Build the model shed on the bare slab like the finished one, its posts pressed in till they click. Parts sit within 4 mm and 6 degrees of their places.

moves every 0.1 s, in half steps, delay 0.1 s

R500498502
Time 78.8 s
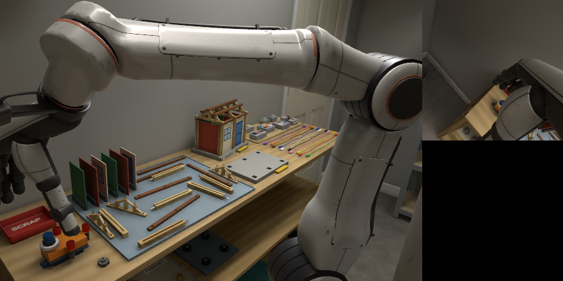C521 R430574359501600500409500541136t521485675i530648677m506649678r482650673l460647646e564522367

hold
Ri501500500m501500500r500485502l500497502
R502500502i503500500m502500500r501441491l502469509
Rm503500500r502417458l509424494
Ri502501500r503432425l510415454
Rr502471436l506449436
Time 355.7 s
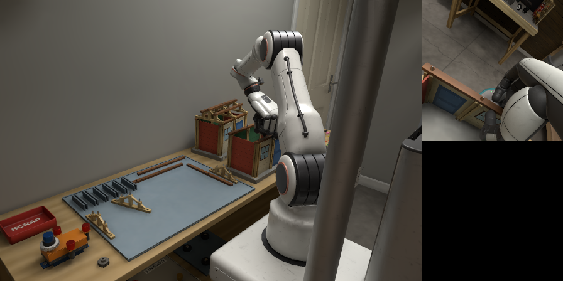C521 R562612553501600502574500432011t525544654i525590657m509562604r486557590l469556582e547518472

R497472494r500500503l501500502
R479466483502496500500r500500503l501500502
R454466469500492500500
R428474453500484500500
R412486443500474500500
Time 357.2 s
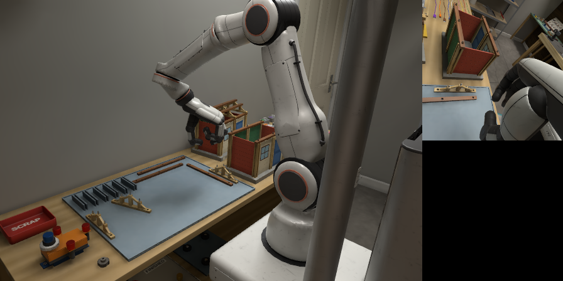C521 R490610510501600501592498539011t525544654i525590657m509561605r486557594l470556585e531499432

R385524429498438502500
R388526431496442503500
R388532431496444503500
R392536434498450502500
R399540437499458504500
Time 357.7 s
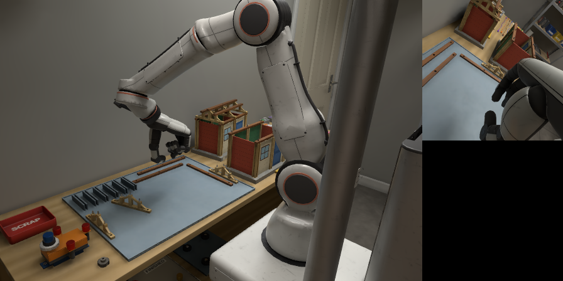C521 R461617494502600501562498578011t525544654i525590657m509561605r486557594l470556585e523501425

R408544444499468504500
R424550456498480502500
R438554466
R462550480497498505500
R485536494
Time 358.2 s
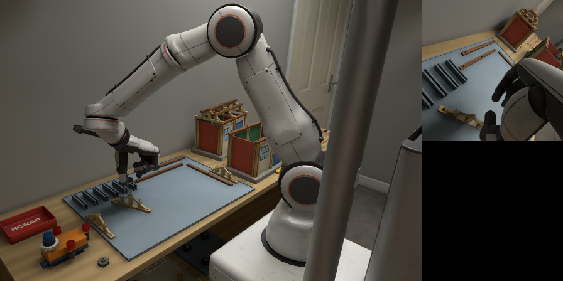C521 R439631481502600501545498589011t525544654i525590657m509561605r486557594l470556585e509508424

R498520502
R503510504
hold
hold
hold
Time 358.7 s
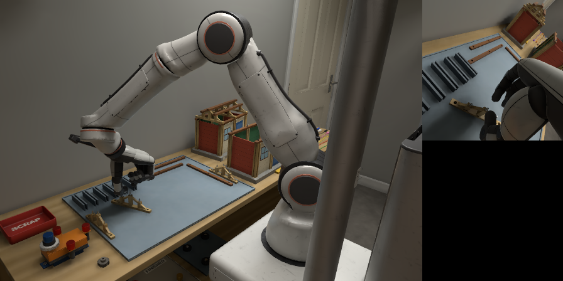C521 R438635480500600500545500590011t525544654i525590657m509561605r486557594l470556585e508509424

hold
hold
R504498501
R507498503
hold
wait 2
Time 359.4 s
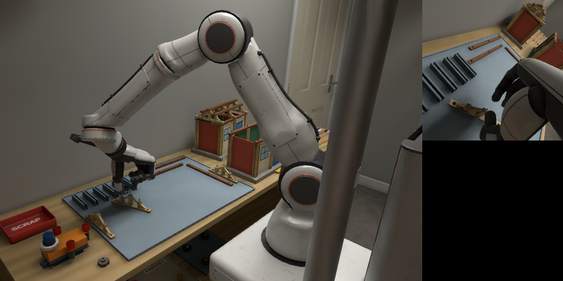C521 R439635481500600500545500589011t525544654i525590657m509561605r486557594l470556585e508508425

R502506500
R500514500t500504499i501496498m500501499r500500499l500500499
R500532500t499502500i500497500m500501501r500499500l500499500
R502546500t500503499i501496499m499500500r500500499l500500499
R504542499t501508497i501492497m500500496r500501496l500500496
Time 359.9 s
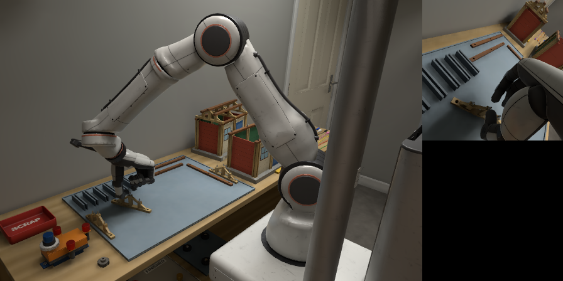C521 R438642481500600500545500589007t524546654i525587656m509562605r486557593l470555584e504511426

R502524502t500499500i500499500m500500501r500500501l501500500
R504508499t499497502i499503502m500500502l500500502
R504502499t499496502
Rl500500501
hold
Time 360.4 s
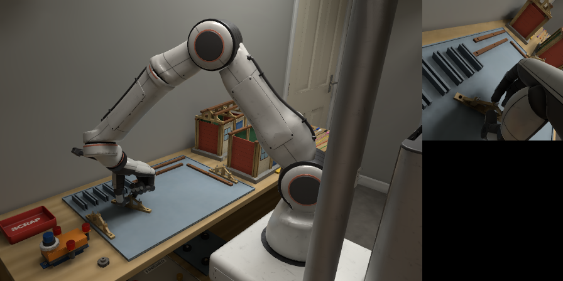C521 R438646481500600500545500589007t524546654i525587657m509562605r486557594l470556585e503513426

Rt500504500i500497499
Rt500506501i501495500
Rt500505500i501495500
Rt500503500i500495500
Rt500503500i500495500
Ri500495500
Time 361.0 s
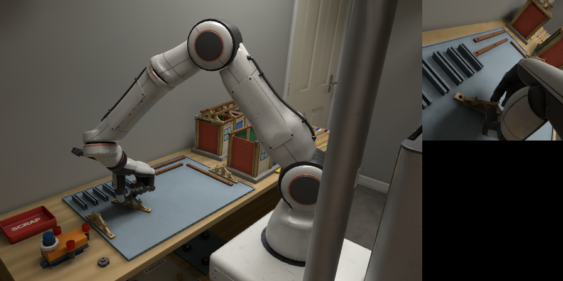C521 R438646481500600500545500589000t524552655i526581657m509561605r486557594l470555585e503513426

Rt501501498i501497498r500500499l500500499
Rt502506496i502493495m500500496r500500496l501501497
Rt502512493i503488492m500500495l501501496
Rt501513494i502488493m500500495r500500496l501501496
Rt501513494i502487493m500500495r500500496l501501496
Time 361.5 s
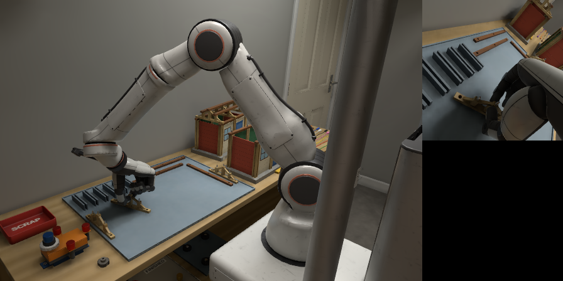C521 R438646481500600500545500589000t525553653i527579656m509562601r486557591l470556581e503513426

Rm500500496r500500496
Rm500500496r500501496l500501497
Rm500500496r500501496l500500497
Rm500500496r500501496l500501497
Rm500500496r499501496l500501497
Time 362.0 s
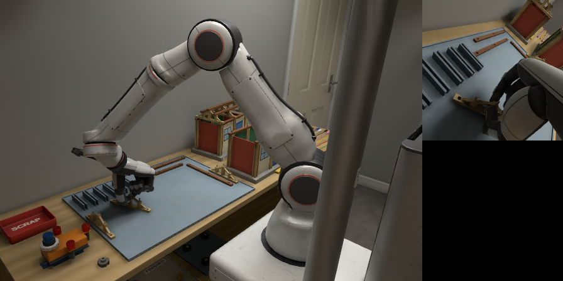C521 R438646481500600500545500589000t525553653i527579656m509562593r486558583l470558575e503513426

R502494500
R502490500m500502498r499502498l500501498
R502480502
R504466501
R513446506502502500500t502513494m500501499r500502499l500500499
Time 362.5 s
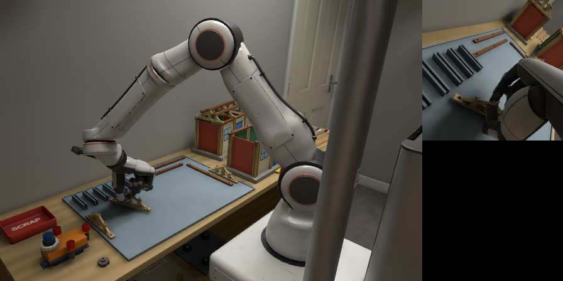C521 R438643481500600500545500589000t525553653i527579656m509563590r486559580l469559573e505511426

R525428514
R543418529500504500500
R564416544500508498500
R582420556500510498500
R593426564502512498500
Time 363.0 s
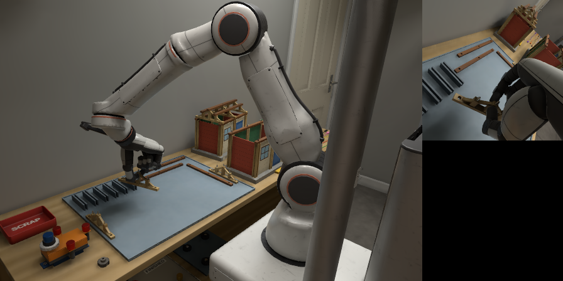C521 R452621490500600500549500587000t525553654i527579656m509564589r486561580l469559572e521501425

R600434569504512497500
R603440571504512497500
R605448572501514496500
R607452576503516495500
R610456577503516495500
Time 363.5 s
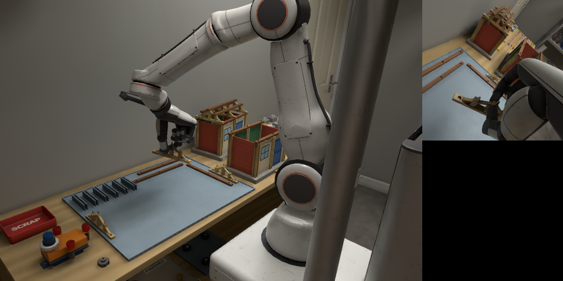C521 R477606507501600501558499581000t525553654i527579656m509564589r486561580l469559572e539495423

R609460575504514497500
R610464577504514497500
R612468579503514495500
R610472579505512495500
R610478577505512495500
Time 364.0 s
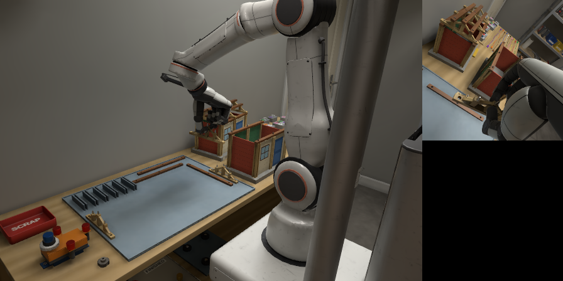C521 R510596529502600502569497573000t525553654i527579656m509564589r486561580l469559572e547494423

R605482572504510497500
R598488569504508497500
R589498561
R571506551
R546514533
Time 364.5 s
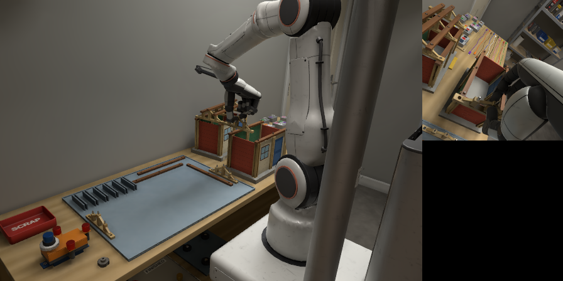C521 R533594545503600503572496569000t525553654i527579656m509564589r486561580l469559572e549495428

R525520518
R509518507
R502510502
hold
R502500498
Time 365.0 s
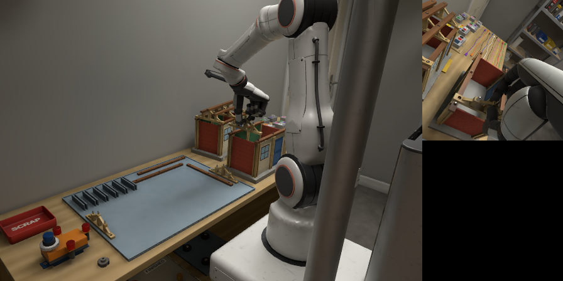C521 R538597549504600504573494569000t525553654i527579656m509564589r486561580l469559572e549495430

hold
hold
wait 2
R498500498
R497500496
hold
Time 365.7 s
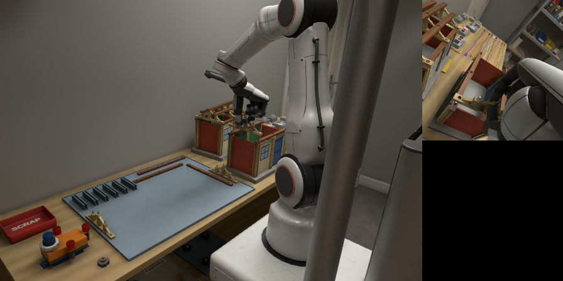C521 R538598548504600504573494569000t525553654i527579656m509564589r486561580l469559572e549495430

hold
hold
R500502498500502498500
R502508498499504496500
R502510498499504496500
R502510498500504498500
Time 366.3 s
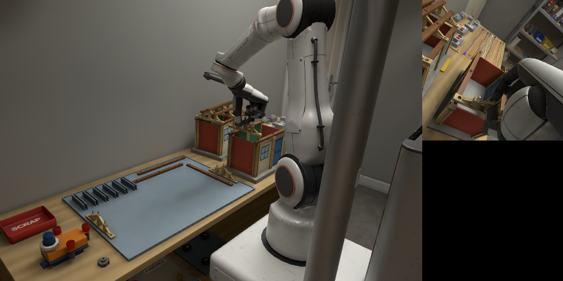C521 R538599548507600504574493567000t525553654i527579656m509564589r486561580l469559572e548496431

R500506498
R500504498
hold
hold
R502498500
hold
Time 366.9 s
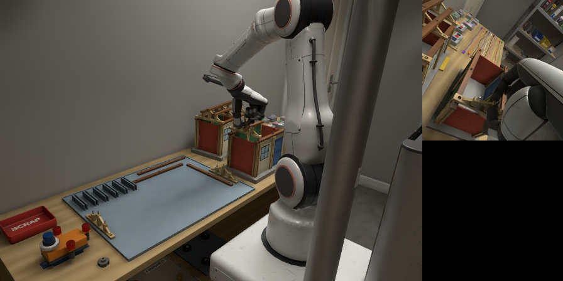C521 R538600548507600504575493566000t525553654i527579656m509564589r486561580l469559572e548496432

hold
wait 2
R502500498
R502502498
R502506498
R500510498
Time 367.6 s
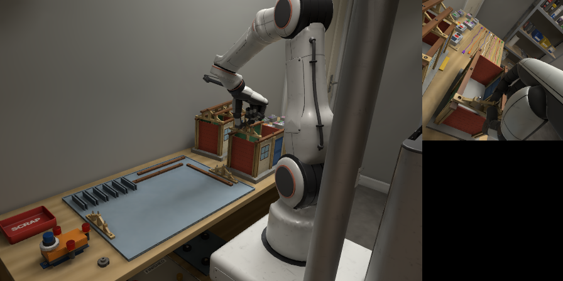C521 R538601548507600503575493566000t525553654i527579656m509564589r486561580l469559572e547496432

R500510500
R500510500
R502510498
R502508498
Rt503513494
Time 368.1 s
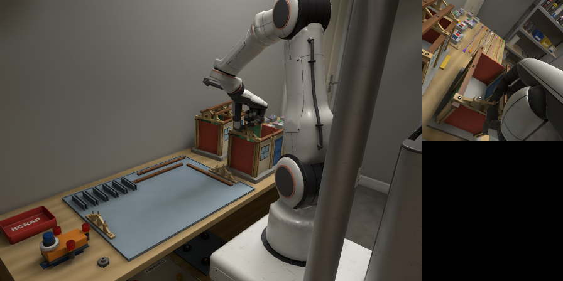C521 R538604548507600504575493566000t525553653i527579656m509564589r486561580l469559572e547496433

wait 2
Rt502508497i501491496
Rt500502499i500498499
Rt500499500i500501500
Rt500498500i500502500
Rt500498500i500502500
Rt500498500i500502500
Rt500495500i499506500m500499504r500499502l500499502
Rm500499508r500500505l502496504
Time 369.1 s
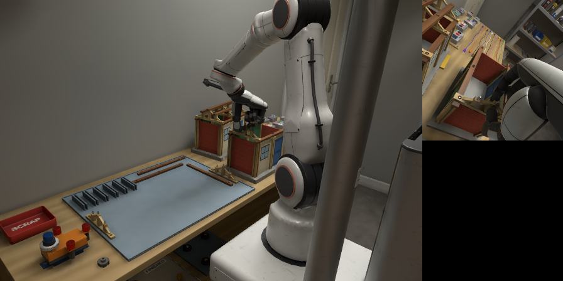C521 R538604548507600503575493566005t525548654i526585656m509563592r486560581l468559573e547496434

Rt500497501m500499508r500498505l501499506
Ri499501500m500500509r500497509l501499504
Rm500499507l500501505
R500496498m500500503r500499507l500500504
R500490498m500500503r500500503l500500502
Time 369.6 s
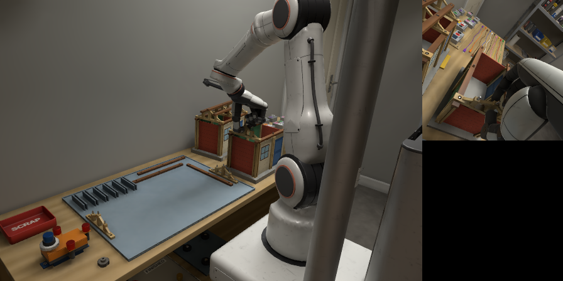C521 R538604548507600504575493566007t525546655i525587656m509562602r486557592l469557581e547496433

R500478498r500500502l500500502
R499464496
R495442493m500500502r500500501l501500502
R483426484l501499501
R462422464l501499501
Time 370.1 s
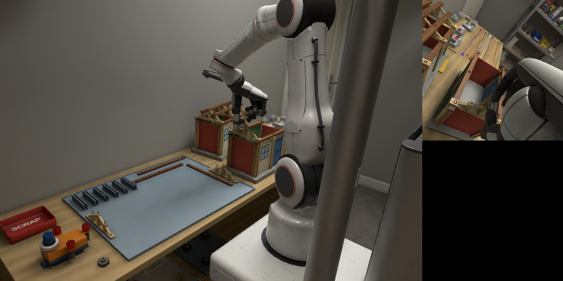C521 R535590546506600504575493566007t525546655i525588656m509562606r486557594l469556583e549495428

R438428445
R417446428l500499501
R403466416498500502500
R397484411496500503500
R396498409l501500500
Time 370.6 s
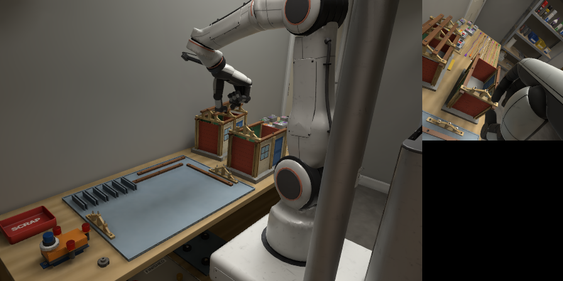C521 R511579526506600504575493566007t525546655i525588656m509562606r486557594l469555584e550493419

R396512407494498503500
R396520409
R399524413494500503500
R398530411495500505500
R398536411
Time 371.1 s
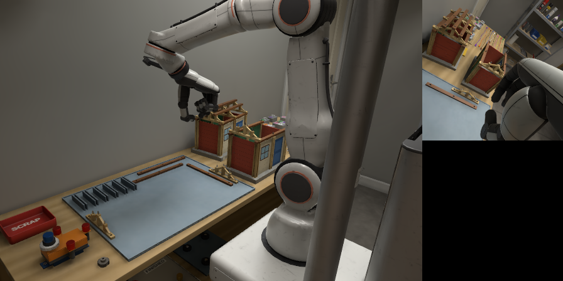C521 R482585502505600503575495566007t525546655i525588656m509562606r486557594l470555584e543494420

R403538412
R403542414495500505500
R403546414
R403552416
R403556416497498505500
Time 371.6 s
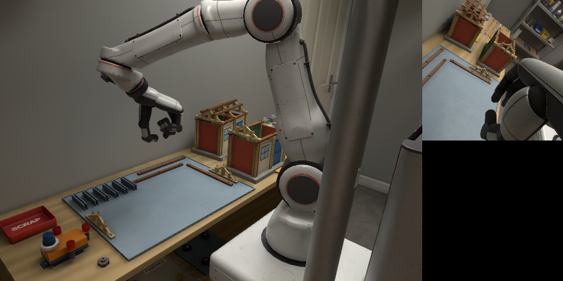C521 R457596482503600502575496566007t525546655i525588656m509562606r486557594l470555584e526499421

R410558419
R412562421497500505500
R413570423497500505500
R417576428
R427580435497500505500
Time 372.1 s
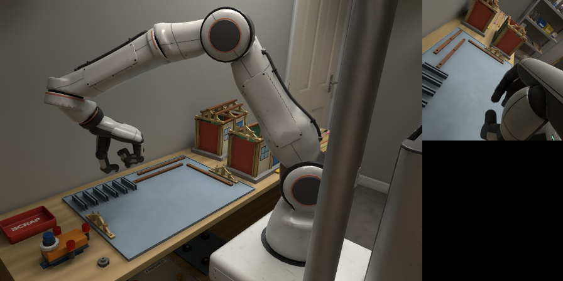C521 R430616460502600501575498566007t525546655i525588656m509562606r486557594l470555584e504510419

R440580445
R457576460
R472568474
R486552488
R497534494
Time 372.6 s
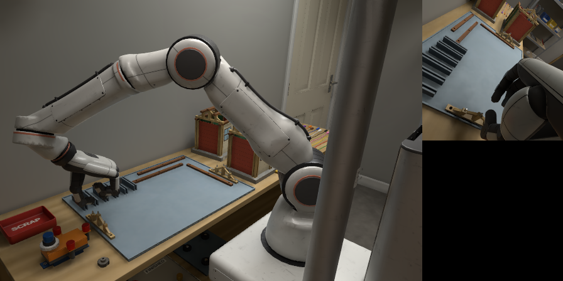C521 R421633452501600500575499566007t525546655i525588656m509562606r486557594l470555584e491522416

R502518498
R502508500
hold
hold
hold
hold
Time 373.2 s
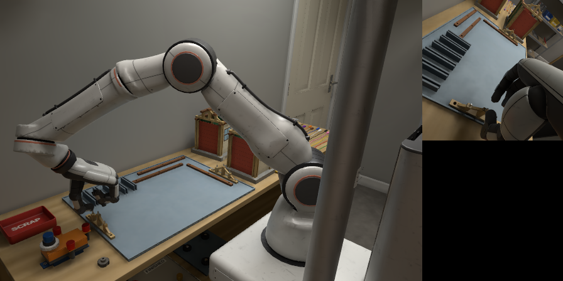C521 R421635452501600500575500566007t525546655i525588656m509562606r486557594l470555584e490522416

hold
R504498501
hold
R504498501
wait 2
R502504500
R504516499500498502500
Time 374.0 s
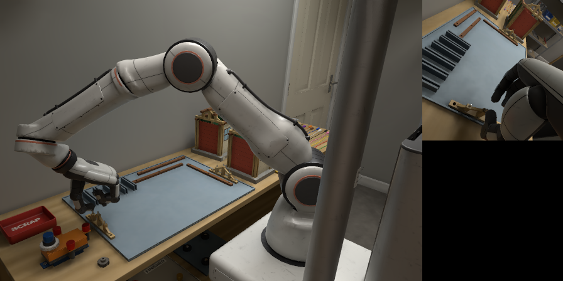C521 R421635452501600500575500566007t525546655i525588656m509562606r486557594l470555584e491522417

R504534499
R504546499
R502542502
R502524502
R504508499
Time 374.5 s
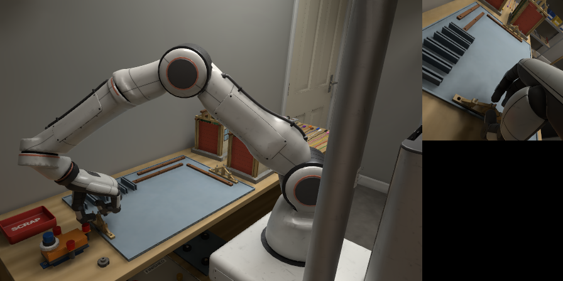C521 R421645452500600500574500567007t525546655i525588656m509562606r486557594l470555584e488526417

hold
hold
hold
Rt500503500i500498500
Rt500505500i500495500
hold
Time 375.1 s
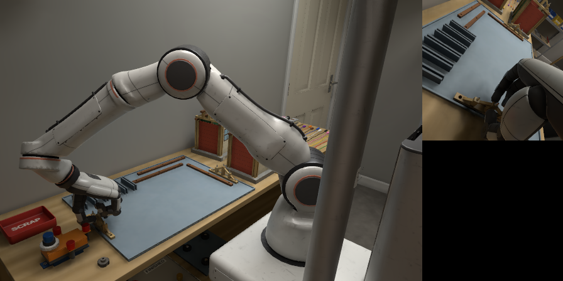C521 R421646452500600500574500567002t525550655i525585657m509562606r486557594l470555584e488526417

Rt500503500i501495500
Rt500502500i501495500
Rt500503500i501495500
Rt500499500i500499500
Rt500504497i500496497m500500498r500500498l500500499
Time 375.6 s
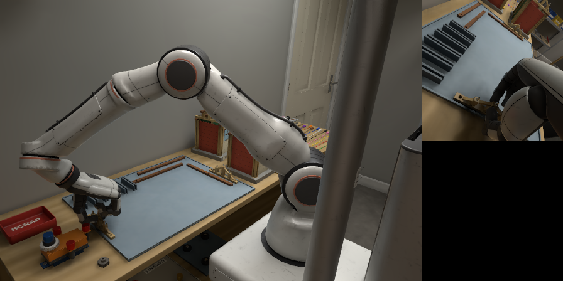C521 R421646452500600500574500567000t525551655i526580657m509562606r486557594l470555584e488526417

Rt501510494i501491494m500499495r500500496l500500496
Rt502514493i503487493r500500496l501501496
Rm500500495r500500496l501501496
Rm500500495r500500496l501501496
Rt501513494i501487493m500500496r500500496
